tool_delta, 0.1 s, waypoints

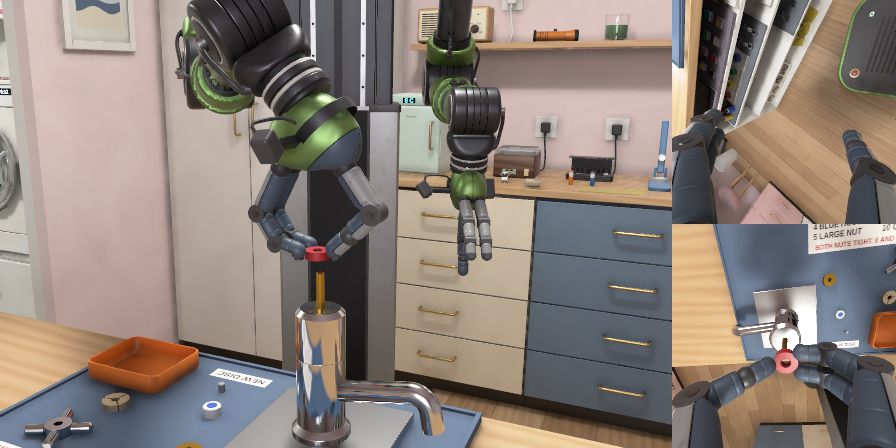R -16 173 605, 4 100 -2, -90 5 43, 16, tips 0 -16 130, 12 17 130, -12 17 130. L 213 291 1008, -2 90 -44, 3 44 90, 126, tips 0 75 145, 12 -74 147, -12 -74 147. Base. Camera 375, 0 22 97, 100 0 0

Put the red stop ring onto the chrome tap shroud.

R500499510500500501486t500503499i500497498m500497499 L500500500 B500500500
